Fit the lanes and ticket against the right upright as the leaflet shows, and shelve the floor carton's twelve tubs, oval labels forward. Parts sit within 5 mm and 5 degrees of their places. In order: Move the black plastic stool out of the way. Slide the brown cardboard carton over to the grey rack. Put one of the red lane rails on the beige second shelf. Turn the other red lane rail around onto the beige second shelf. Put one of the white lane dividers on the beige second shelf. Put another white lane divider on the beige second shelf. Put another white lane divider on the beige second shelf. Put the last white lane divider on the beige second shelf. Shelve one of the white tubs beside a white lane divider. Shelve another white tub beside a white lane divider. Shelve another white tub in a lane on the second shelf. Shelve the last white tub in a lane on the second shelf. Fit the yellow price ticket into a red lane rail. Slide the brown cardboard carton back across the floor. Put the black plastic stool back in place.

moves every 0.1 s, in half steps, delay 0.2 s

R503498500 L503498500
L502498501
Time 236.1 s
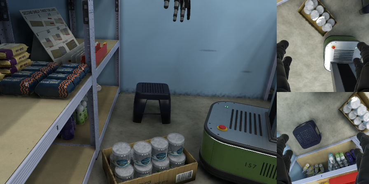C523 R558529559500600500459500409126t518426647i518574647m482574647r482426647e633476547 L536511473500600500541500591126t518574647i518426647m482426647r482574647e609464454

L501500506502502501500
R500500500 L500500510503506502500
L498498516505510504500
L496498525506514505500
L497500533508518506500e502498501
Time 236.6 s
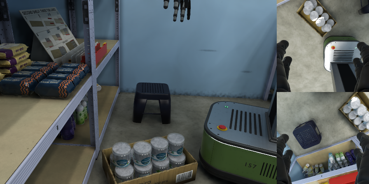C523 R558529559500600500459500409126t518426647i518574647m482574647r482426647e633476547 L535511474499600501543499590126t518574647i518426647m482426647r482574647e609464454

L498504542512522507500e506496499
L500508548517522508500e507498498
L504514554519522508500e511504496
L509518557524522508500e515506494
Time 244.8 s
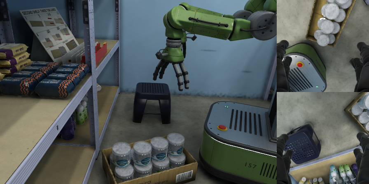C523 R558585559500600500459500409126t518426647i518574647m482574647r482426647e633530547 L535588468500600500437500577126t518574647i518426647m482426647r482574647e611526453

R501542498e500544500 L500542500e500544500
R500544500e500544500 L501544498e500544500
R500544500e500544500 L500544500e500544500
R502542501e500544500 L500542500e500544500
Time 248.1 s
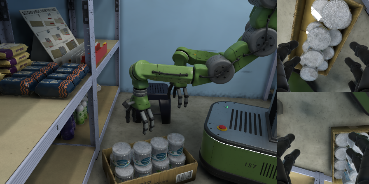C523 R556637526500600501540501408105t518437647i518559648m482559648r482442648e632574540 L502638463501600500436500577099t518560647i518445647m482445647r482555647e578567456

R499508472499480502500t500502500i500501500m500501500r500499500 L472504496t500501500
R501502486499490502500t500498499i500505499m500505499r500495499 L487500497
L497498500i500496500m500496500r500504500
R500498500500500500500i500505499m500505499
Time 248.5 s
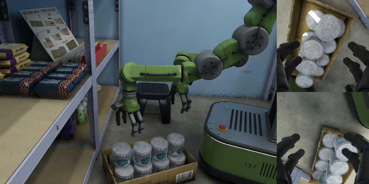C523 R556639515500600500562500422081t518449648i518546648m482546648r482454648e630574537 L492639462501600500436500577095t518557647i518446647m482446647r482554647e568564456

hold
hold
B500499499
B497493492
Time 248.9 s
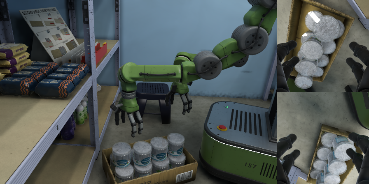C523 R555639515500600500564500423100t518442646i518558647m482558647r482442647e629574537 L492639462500600500436500577101t518559647i518442647m482442647r482558647e567564456

B491480480
B484466466
B479456455
B476450447
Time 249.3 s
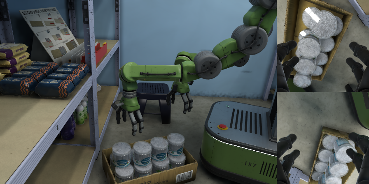C523 R559639519500600501562500421100t518442646i518558647m482558647r482442647e633574540 L493640468500600501438500578101t518558647i518442647m482442647r482558647e570564461

B475447445
R500500500 B476450447
B479456454
B484466464
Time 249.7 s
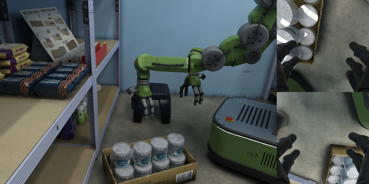C523 R582639547500600500549500413100t518442646i518558647m482558647r482442647e659574556 L510639506500600500450500587101t518558647i518442647m482442647r482558647e584564487

B490479477
B497493489
B507504491
B519512481
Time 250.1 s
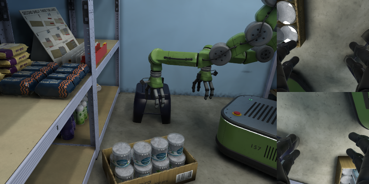C523 R602639565500600500539500408100t518442646i518558647m482558647r482442647e679574565 L526639532500600500460500592101t518558647i518442647m482442647r482558647e597564505

B530518468
B539523457
B546527448
L500500500 B552530442
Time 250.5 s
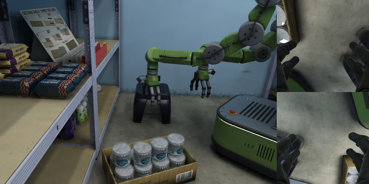C523 R597639570500600501534501406100t518442646i518558647m482558647r482442647e674574567 L519639542500600501465499594101t518558647i518442647m482442647r482558647e588564511

B555531439
B556531439
B554530441
B548528446
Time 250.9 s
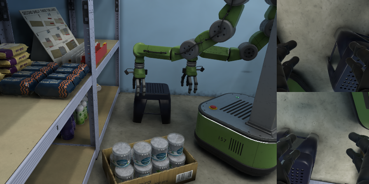C523 R583639589500600500518500402100t518442646i518558647m482558647r482442647e658574573 L501640574500600500481500598101t518558647i518442647m482442647r482558647e565564533

B541524454
B532519464
B521512476
B510506488
